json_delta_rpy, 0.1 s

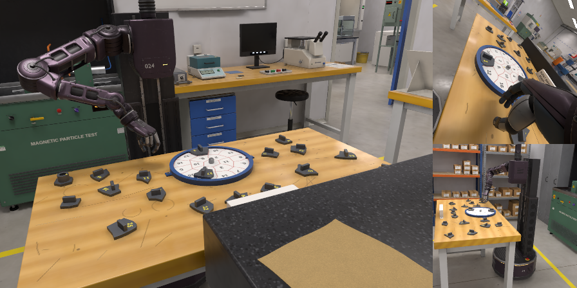R 330 -107 66, 0 1 -100, 58 81 1, 25, tips 13 20 104, 20 58 105, 5 58 105, -9 34 55, -18 33 50. Base. Camera 1412 -298 497, -86 36 -36, 40 92 -3

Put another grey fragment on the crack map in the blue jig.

{"arm": {"position": {"x": 1.5, "y": -26.9, "z": 0.1}, "rotation": {"roll": 0.4, "pitch": -0.1, "yaw": -4.3}}}
